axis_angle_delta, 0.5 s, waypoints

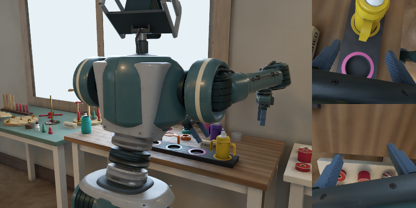R 625 -253 163, 0 1 -100, 95 31 0, 82. L 443 -43 96, 0 -63 -77, -100 0 -1, 82. Base. Camera -666 -482 483, 83 52 -19, 53 -85 0

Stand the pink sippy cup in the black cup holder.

right position: 0.5 -0.2 -0.2; rotation: -0.64 -0.69 0.33 0.5
left position: 0.1 1.1 -0.4; rotation: 1.00 -0.01 0.02 36.1
base: 0.0 0.0 0.0
